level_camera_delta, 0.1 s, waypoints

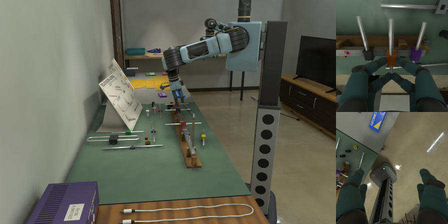R 280 268 1922, 0 100 0, 79 0 61, 112, tips 19 -66 131, 19 66 131, -19 66 131, -19 -66 131. L 62 481 1574, 24 97 2, -8 0 100, 14, tips 18 14 130, 19 -17 131, -19 -6 127, -19 5 127. Base. Camera 579, 0 33 94, 100 1 0

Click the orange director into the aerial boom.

R500500500500500499500i500500500m500500500r500500500 L500508502501501500487t500484493i500525488m500513493r500488493
